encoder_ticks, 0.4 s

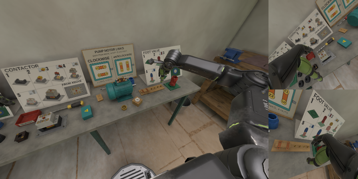R joints 93 64 -88 100 -123 78 -117, 547 -379 161, 0 -6 -100, 91 -42 3, 53, tips 15 13 124, 24 81 125, 6 81 126, -10 40 66, -21 39 60. L joints 3 101 18 121 89 -72 35, 407 371 260, 0 0 -100, -100 0 0, 96, tips 15 12 123, 21 -106 124, 4 -106 125, -13 -107 122, -28 -104 102. Torso joints 364. Base. Head -18 43. Camera 100 -26 538, 70 -23 -68, -31 -95 0
3111,2774,1041,3188,648,2939,718,53,15,13,124,24,81,125,6,81,126,-10,40,66,-21,39,60,2086,3192,2252,3420,3065,1233,2452,96,15,12,123,21,-106,124,4,-106,125,-13,-107,122,-28,-104,102,364,0,0,2048,1841,2533

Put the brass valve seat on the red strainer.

3109,2682,1022,3308,614,3056,938,53,15,13,124,23,81,125,6,80,125,-10,40,67,-21,39,60,2086,3192,2252,3420,3065,1233,2452,96,15,12,123,21,-106,124,4,-106,125,-13,-107,122,-28,-104,102,363,0,0,2048,1842,2533
